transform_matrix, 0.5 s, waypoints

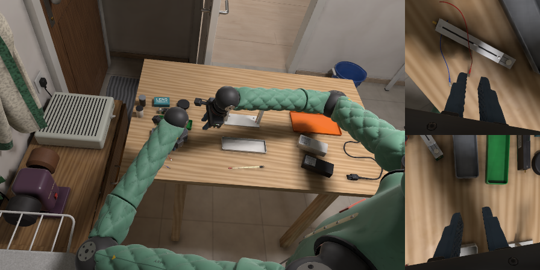R 754 -59 126, 33 9 -94, 84 -48 25, 28. L 757 110 67, 10 1 -99, 9 -100 0, 17. Camera 172 544 1084, 44 -45 -78, -61 -78 11
right matrix: 0.429 0.841 0.330 0.754 0.872 -0.481 0.091 -0.059 0.235 0.249 -0.940 0.126; gripper: 0.028
left matrix: 0.990 0.094 0.105 0.757 0.094 -0.996 0.007 0.110 0.105 0.003 -0.994 0.067; gripper: 0.017

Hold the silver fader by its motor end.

right matrix: 0.429 0.841 0.330 0.755 0.872 -0.481 0.091 -0.059 0.235 0.249 -0.940 0.126
left matrix: 0.988 0.103 0.116 0.759 0.102 -0.995 0.013 0.113 0.116 -0.001 -0.993 0.035
